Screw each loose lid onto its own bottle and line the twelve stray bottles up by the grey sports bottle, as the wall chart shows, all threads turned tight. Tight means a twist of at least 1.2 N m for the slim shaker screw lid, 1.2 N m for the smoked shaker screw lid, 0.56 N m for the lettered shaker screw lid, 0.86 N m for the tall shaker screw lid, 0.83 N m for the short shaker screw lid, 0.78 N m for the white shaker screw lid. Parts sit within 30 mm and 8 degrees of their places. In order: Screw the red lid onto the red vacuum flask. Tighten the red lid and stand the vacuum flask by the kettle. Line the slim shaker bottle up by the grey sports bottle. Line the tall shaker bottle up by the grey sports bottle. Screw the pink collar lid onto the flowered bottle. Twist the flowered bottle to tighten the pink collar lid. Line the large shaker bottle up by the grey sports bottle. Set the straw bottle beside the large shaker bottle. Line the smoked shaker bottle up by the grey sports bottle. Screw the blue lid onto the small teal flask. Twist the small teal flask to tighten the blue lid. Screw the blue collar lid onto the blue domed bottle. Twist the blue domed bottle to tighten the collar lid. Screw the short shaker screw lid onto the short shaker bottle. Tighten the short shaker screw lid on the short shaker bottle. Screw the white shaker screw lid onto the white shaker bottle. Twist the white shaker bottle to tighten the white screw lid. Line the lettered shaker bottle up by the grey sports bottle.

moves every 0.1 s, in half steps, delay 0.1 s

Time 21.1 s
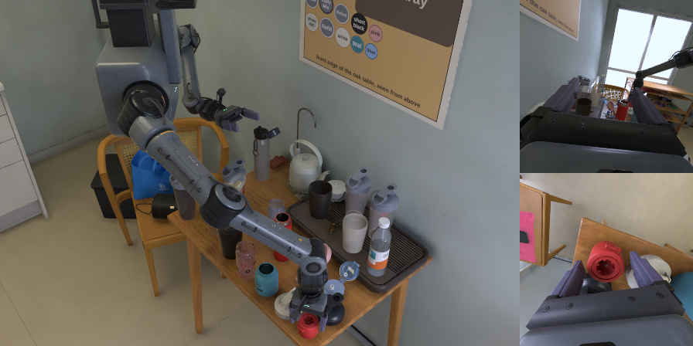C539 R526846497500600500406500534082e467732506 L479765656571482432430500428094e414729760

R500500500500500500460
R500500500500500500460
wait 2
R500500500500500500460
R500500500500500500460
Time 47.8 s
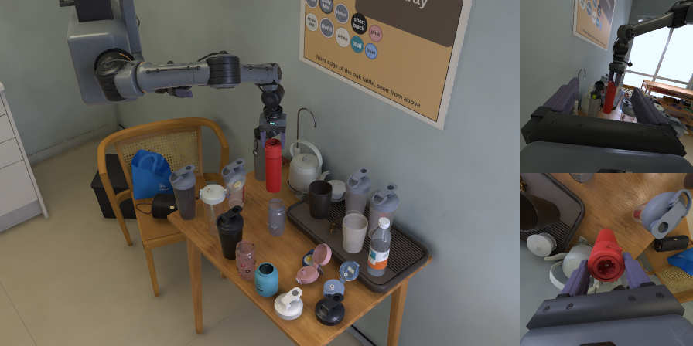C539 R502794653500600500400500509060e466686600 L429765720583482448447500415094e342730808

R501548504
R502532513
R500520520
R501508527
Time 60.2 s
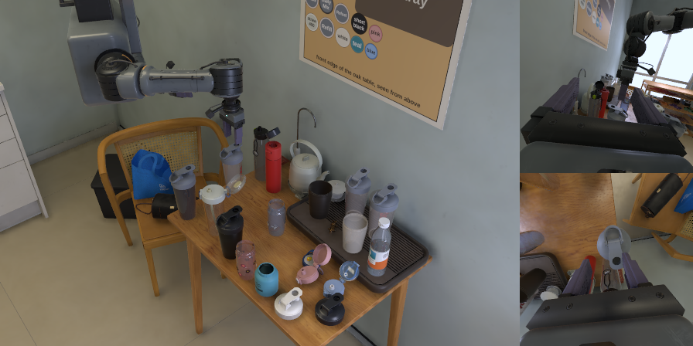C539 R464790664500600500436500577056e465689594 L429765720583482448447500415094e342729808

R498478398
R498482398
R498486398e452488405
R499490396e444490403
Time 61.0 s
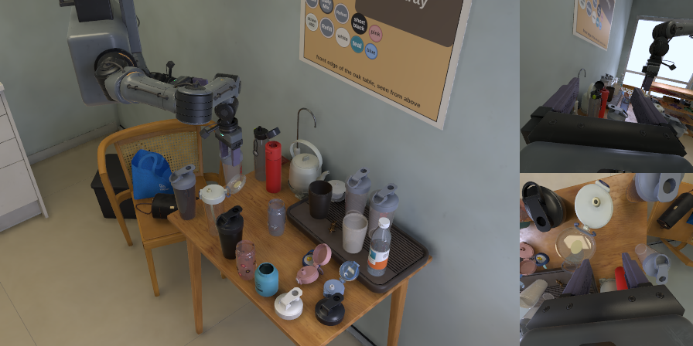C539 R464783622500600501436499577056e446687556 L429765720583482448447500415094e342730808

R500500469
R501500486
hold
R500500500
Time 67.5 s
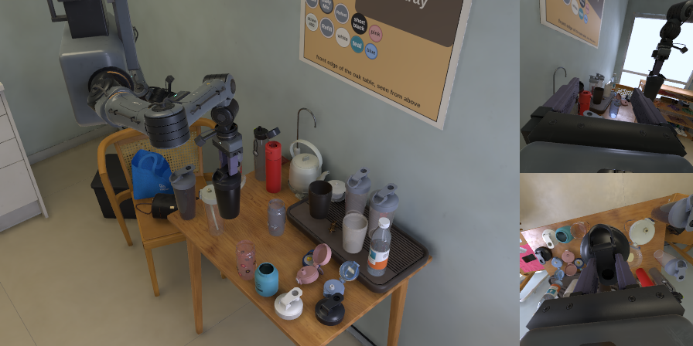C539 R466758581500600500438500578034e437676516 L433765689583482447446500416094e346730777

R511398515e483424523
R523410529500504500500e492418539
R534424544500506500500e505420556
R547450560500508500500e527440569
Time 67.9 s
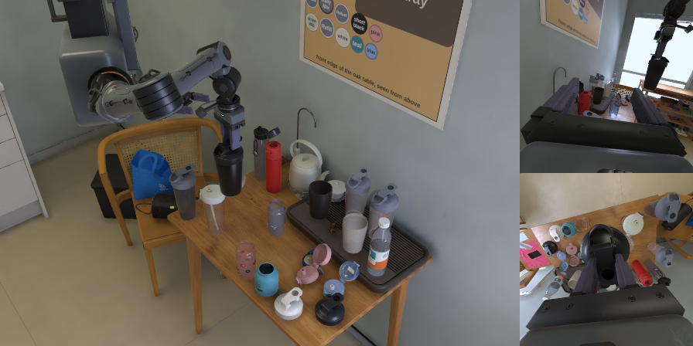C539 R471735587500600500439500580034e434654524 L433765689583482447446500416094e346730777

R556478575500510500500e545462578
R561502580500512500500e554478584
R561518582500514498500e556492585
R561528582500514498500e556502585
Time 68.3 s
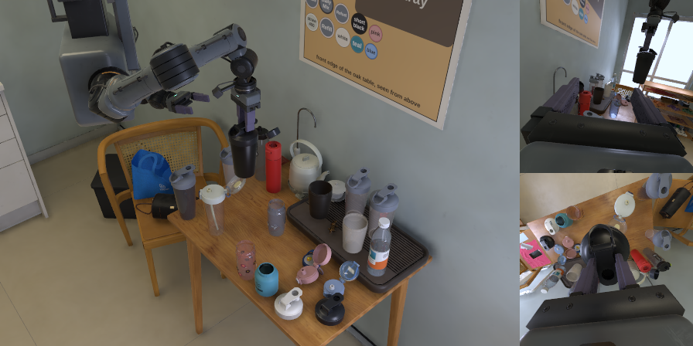C539 R483734605499600500447500585034e445649543 L433765689583482447446500416094e346730777

R561534580500514498500e554512586
R561540580500516498500
R560546577500516498500
R557554573502514498500
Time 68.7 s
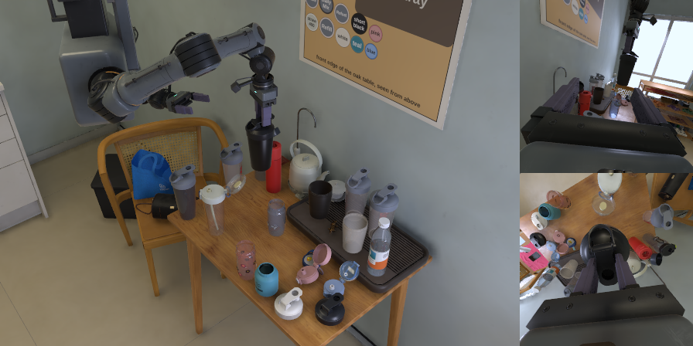C539 R495741620500600499456500590034e454651558 L433765689583482447446500416094e346730777

R554560568502512500500
R551568563500512500500
R545576558500510498500
R541584551500508498500
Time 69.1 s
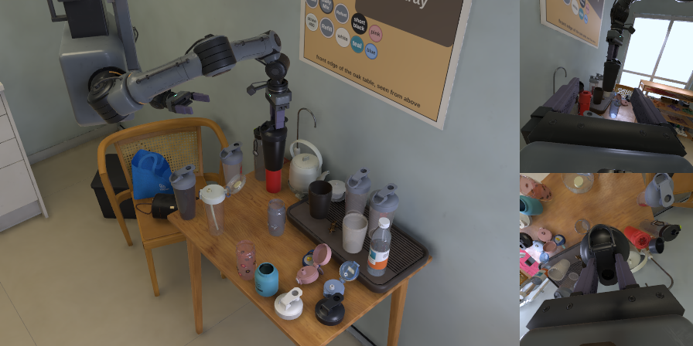C539 R507757637499600500465500594034e464664581 L433765689583482447446500416094e346730777

R536590544500506498500e525580560
R532596535500504498500
R525598527500504498500
R519590518e509580535
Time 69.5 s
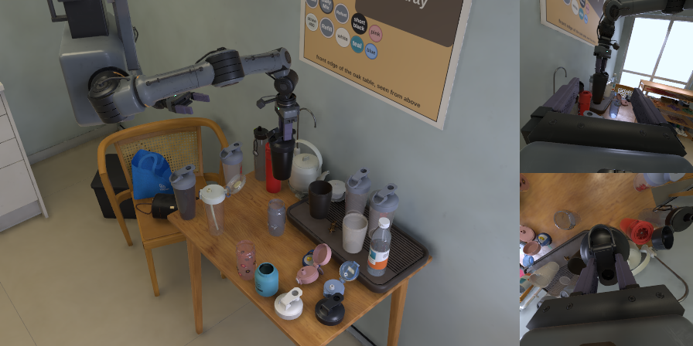C539 R514778646500600500469499595034e468681593 L433765689583482447446500416094e346730777

R512580511e502568529
R507558504
R504534501
R504512501500502500500
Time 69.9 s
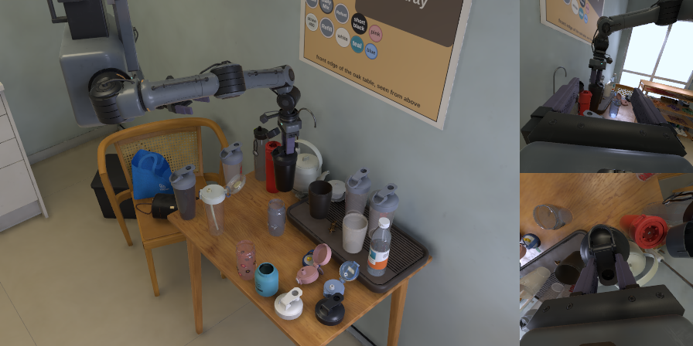C539 R515791648500600500469500595034e468692598 L433765689583482447446500416094e346730778

hold
R500500498
hold
hold
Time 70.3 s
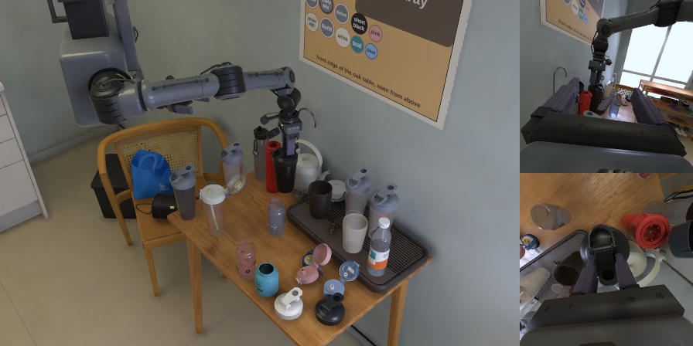C539 R516792648500600500470500595034e468692598 L433765689583482447446500416094e346730778

hold
R500508500
R500520500
R500538502500502500500
R500550502500504500500e500548512
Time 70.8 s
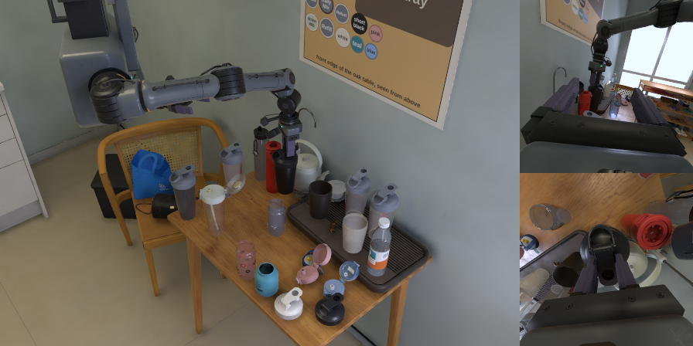C539 R516795648500600500470500595034e468696599 L433765689583482447446500416094e346730778

R500552500500504500500
R500548500
R500538500
R500526500
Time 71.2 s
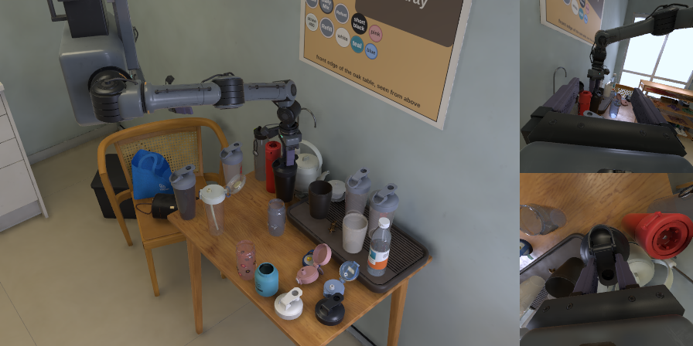C539 R515805648500600500472500596034e467703601 L433765689583482447446500416094e346730777

R502516500
R502512500
R500506500
hold
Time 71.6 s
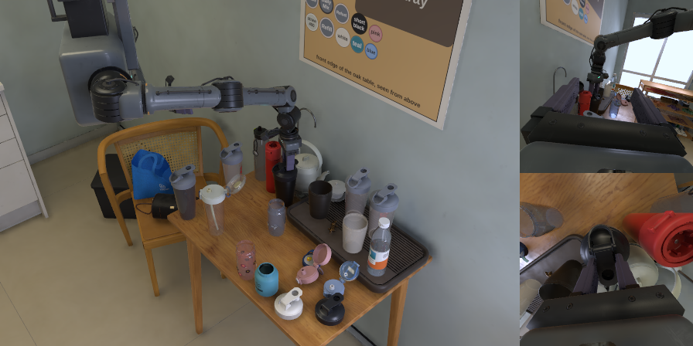C539 R516810648500600500472500596034e466707603 L433765689583482447446500416094e346730777

hold
R500502500500500500523
hold
hold
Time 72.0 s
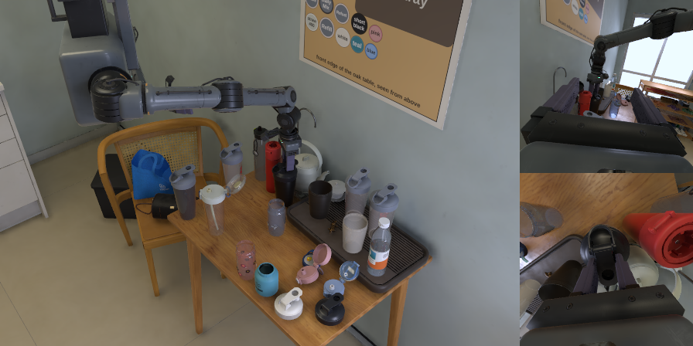C539 R516810648500600500472500596034e466707603 L433765689583482447446500416094e346730777

hold
hold
hold
hold
hold
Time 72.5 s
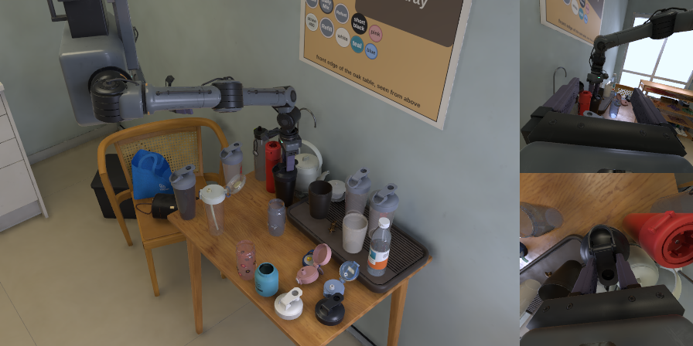C539 R516810648500600500472500596051e466707603 L433765689583482447446500416094e346730777

hold
hold
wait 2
R500488500
R500476500
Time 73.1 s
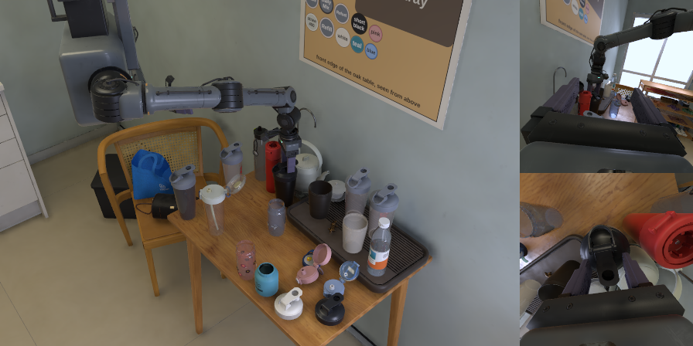C539 R515809648500600500472500596057e467706603 L433765689583482447446500416094e346730777

R500462498
R500454498
R502456490498498500500
R501468476498494500500
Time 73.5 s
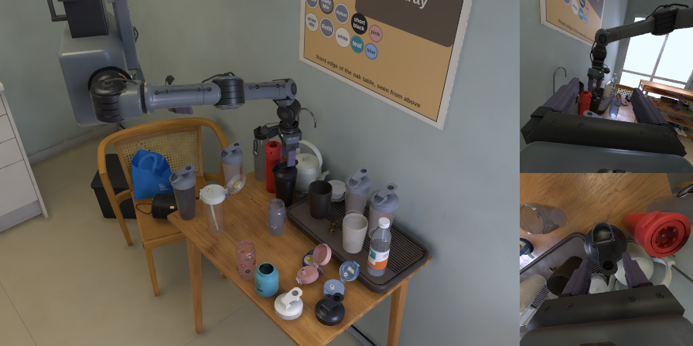C539 R516800647500600500472500596057e468700599 L433765689583482447446500416094e346730777

R503486454498490498500e509474453
R506502430497488495500e510476439
R510508412495484493500
R510512402493480493500
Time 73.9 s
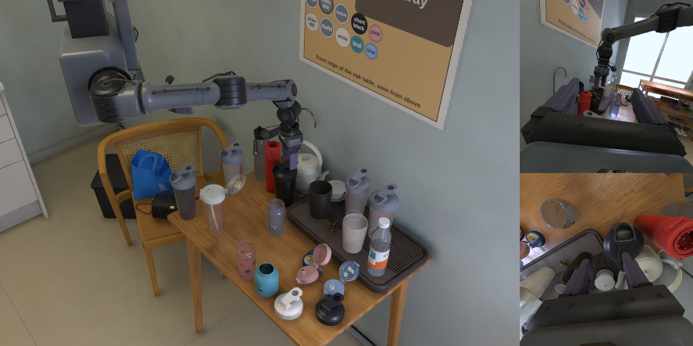C539 R517799636503600498464503593057e470696590 L433765689583482447446500416094e346730777

R511512396491478492500
R508512398491476492500
R511512396491474492500
R511512396491474492500e489502424
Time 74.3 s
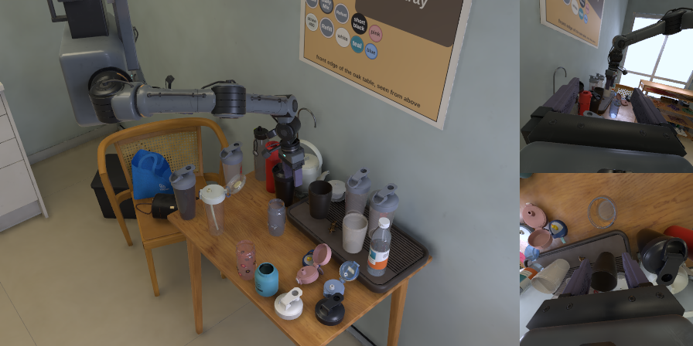C539 R520802610511599493447512584057e470693569 L433765689583482447446500416094e346730777

R511514396489474492500e486512418
R510514398487474491500e481522421
R510518398487474491500e477526424 Le500504500
R510522398487474491500e473522429 Le500502498
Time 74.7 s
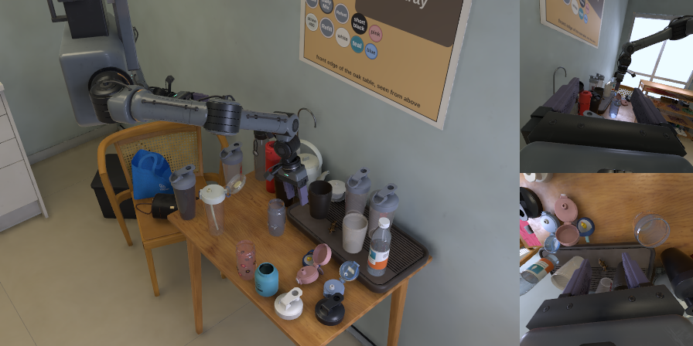C539 R522805587520597488432523570057e465697552 L433765689583482447446500416094e346730777

R510528400487474493500e473522440
R509536404489476494500e472524445
R508546408489478494500e476526456
R509552414489480494500e480532467
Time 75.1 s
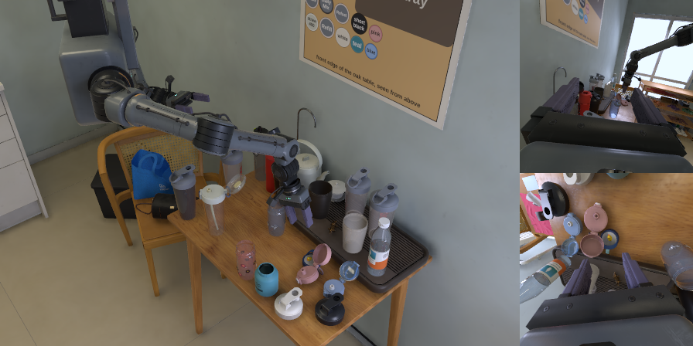C539 R525811568526595484423531556057e461701542 L433765689583482447446500416094e346729777

R506556432491484496500e484540478
R506552448493488496500
R504542470495492497500
R501526484
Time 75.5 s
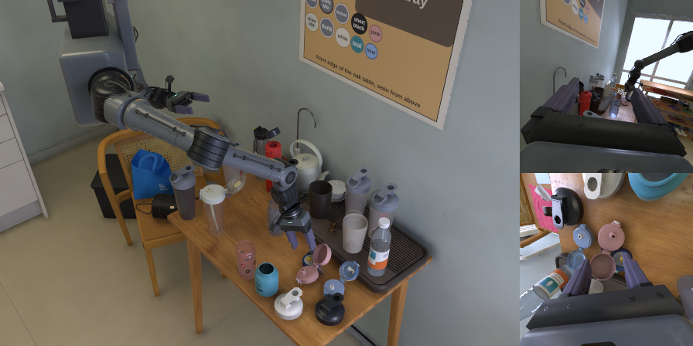C539 R526824554531593480418537544057e458710537 L433765689583482447446500416094e346730777

R501512494
hold
hold
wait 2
R500502498500500500531
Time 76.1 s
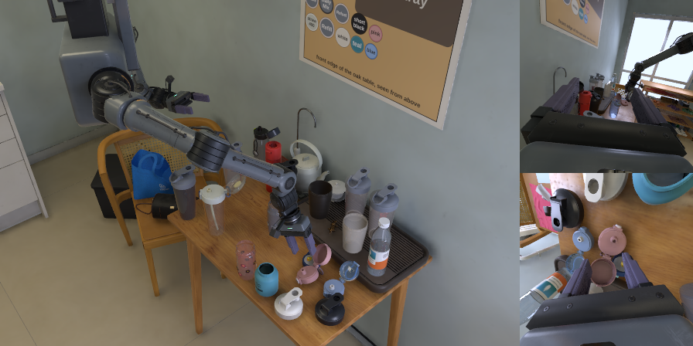C539 R526826553532593480418537544057e457711537 L433765689583482447446500416094e346730777

R500504498
R499508496
R499508496500502500500
R499508496
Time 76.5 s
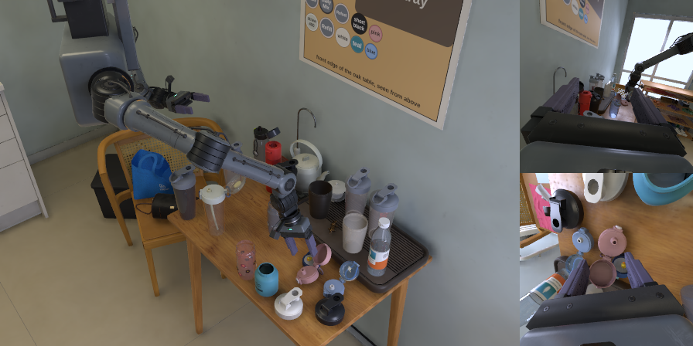C539 R526827552532593480418537544079e457711538 L433765689583482447446500416094e346730777

R501508496500502500500
R501510496
R498510498500502500500
R498512498
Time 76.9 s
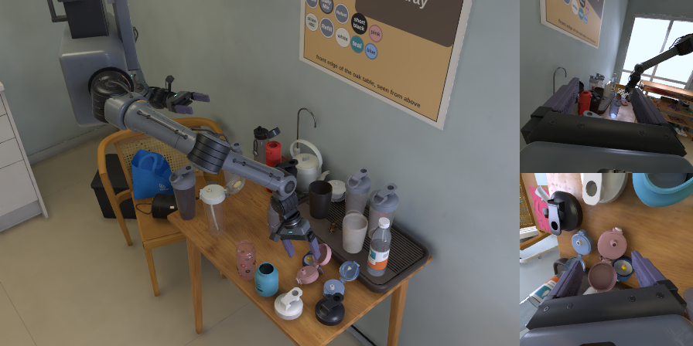C539 R526829551531593480419537545088e458713538 L433765689583482447446500416094e346730777

R500516498
R500526498
R500538498
R503552496
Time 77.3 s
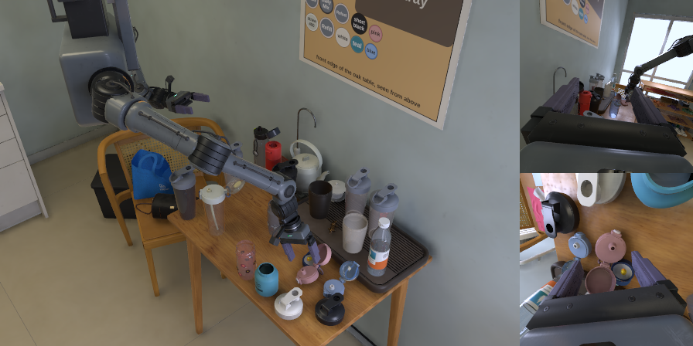C539 R526834551531593480419537545088e458715540 L433765689583482447446500416094e346730777

R509558496
R511550494
R509538494
R509528494
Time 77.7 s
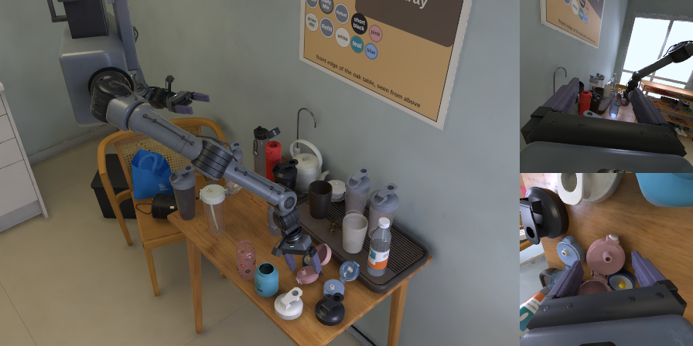C539 R528846550531593480419537545088e458726548 L433765689583482447446500416094e346730777

R507520495
R505510497
hold
hold
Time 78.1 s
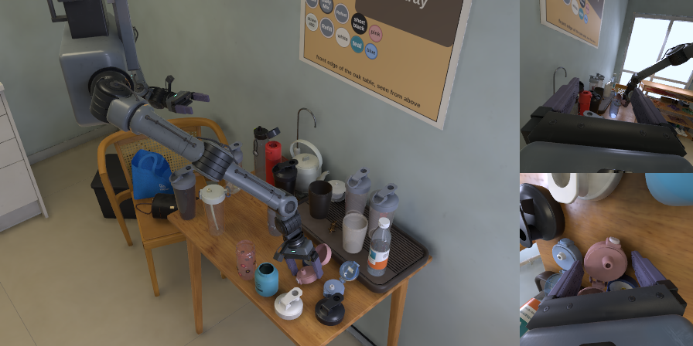C539 R529849549531593480419537545088e458729550 L433765689583482447446500416094e346730777

R500500498500500500460
R500500498500500500460
R500500500498500500460
hold
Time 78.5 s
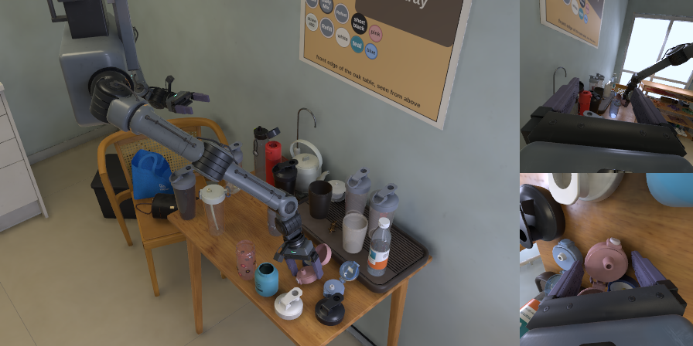C539 R529849549531593480419537545085e458729550 L433765689583482447446500416094e346730777

R500500502500500500460
R500500500500500500460
R500500500500500500490
R500500500500500500490
R500500500500500500490
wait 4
R500490500
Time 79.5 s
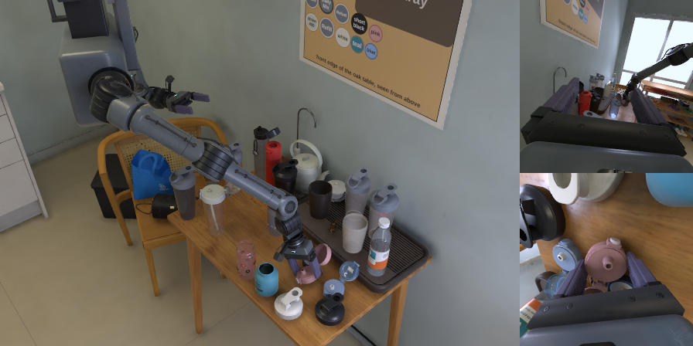C539 R529849549531593479419537545071e458729551 L433765689583482447446500416094e346730777

R500476500
R500458500500498500500
R500444500500492502500
R496426501498482508500
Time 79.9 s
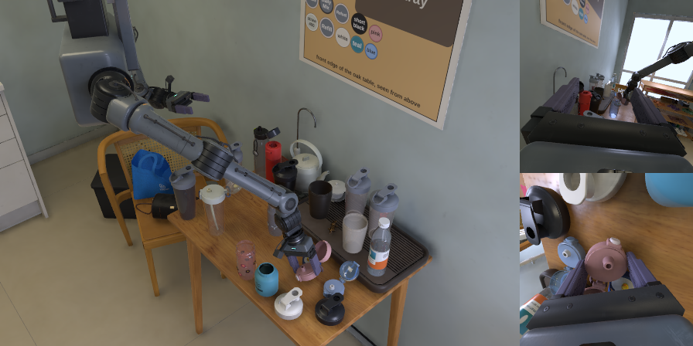C539 R529842549531593480418537544071e458722544 L433765689583482447446500416094e346730777

R489410504495474513500
R478402508493464515500
R467402512493458517500
R456406516492454519500e473444450
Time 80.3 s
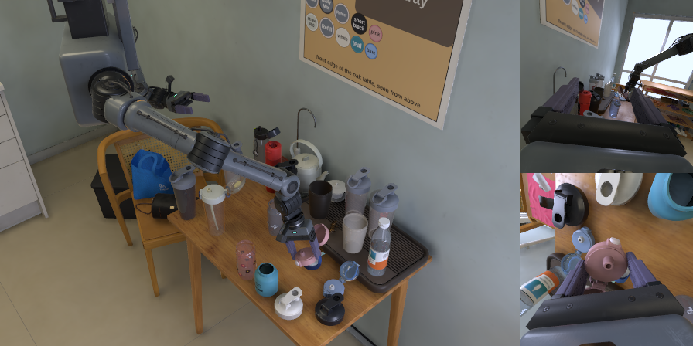C539 R526822550527595483408531522071e456706534 L433765689583482447446500416094e346730777

R447412520494450519500e469452451
R438418524494446519500e470450457
R429426527494444519500e469454463 Le498500500
R423434529496444520500e470460467
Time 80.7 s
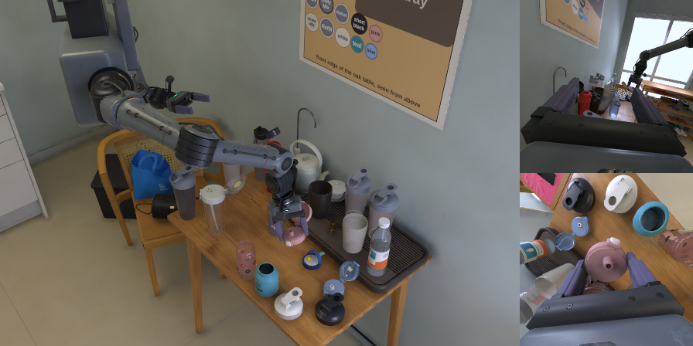C539 R513803555521597487403518483071e449696524 L433765689583482447446500416094e346730777

R416440532498442520500
R412446533498442518500
R407454534499442516500
R405462536501442515500
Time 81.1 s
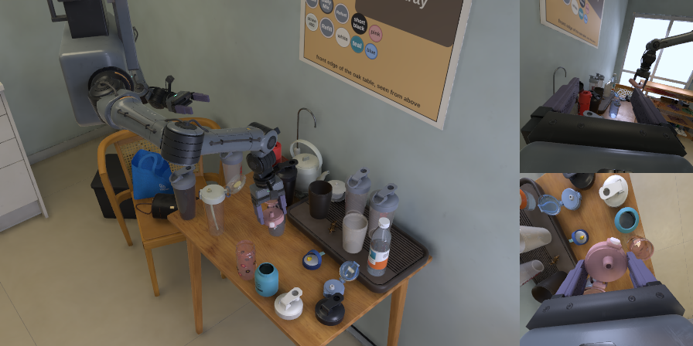C539 R495790562513599492418506443071e441690516 L433765689583482447446500416094e346730777

R403470538503446515500
R403484538503450515500e479494484
R405502536502454513500e486496487
R418528531502460509500
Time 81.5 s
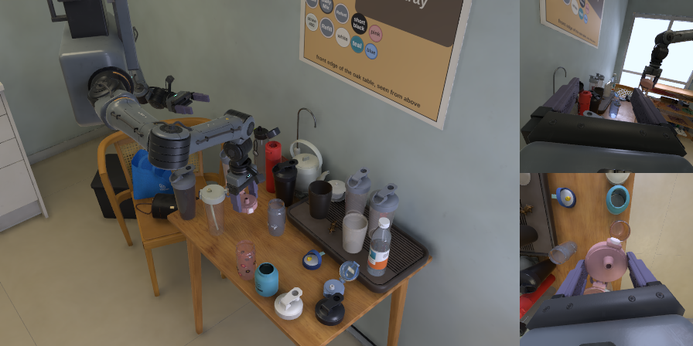C539 R474785570505600497447500415071e436689512 L433765689583482447446500416094e346730777

R436552524503468507500
R458566514503476507500
R478570508503482505500e509534504
R491554504e507528504
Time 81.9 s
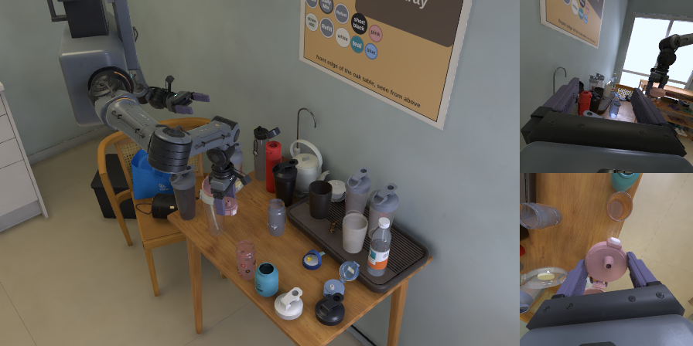C539 R461797574500600499467499406071e438695514 L433765689583482447446500416094e346730777

R496534501e504518503
R500514500
R500504500500500500500
hold
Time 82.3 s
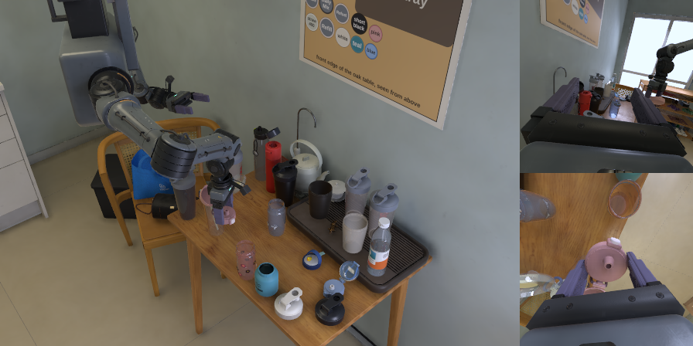C539 R460803574500600500469500405071e439697514 L433765689583482447446500416094e346730777

hold
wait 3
R506498491502500498500
R512498480504500499500
R524500464511502496500
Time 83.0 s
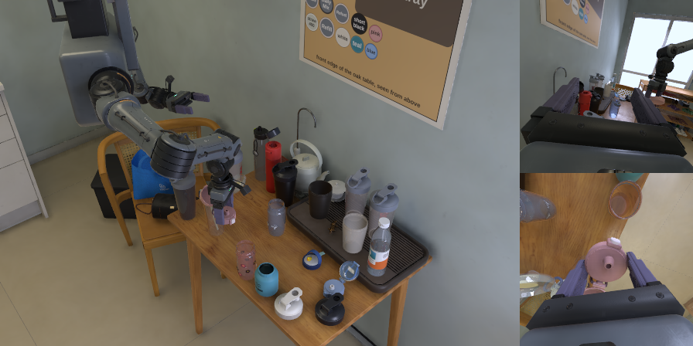C539 R461803573501600500469501405071e438697513 L433765689583482447446500416094e346730777

R535502450518502493500
R542506435524504491500
R545514429527504489500
R541528437522504492500
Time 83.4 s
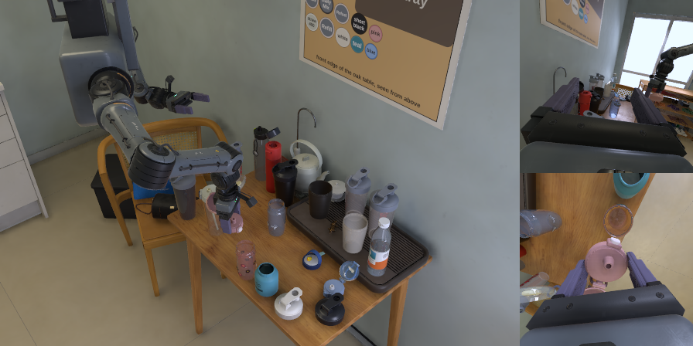C539 R469804561506599516467517407071e420699502 L433765689583482447446500416094e346730777

R532538451515502495500
R520540471509502496500
R509538485
R505528497
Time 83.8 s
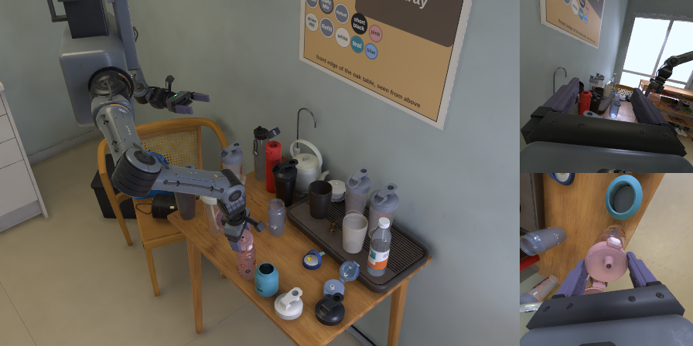C539 R475811552509596526467527410071e418701502 L433765689583482447446500416094e346730777

R504520501
R500514500500500500500
R500508502
R501504504
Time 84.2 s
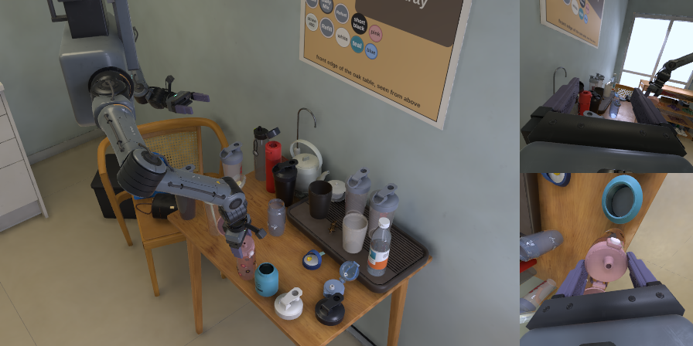C539 R476816552510596526467528410071e421702503 L433765689583482447446500416094e346730777

R504504509
R505502513
R505500515498500500500
R504502511489500504500
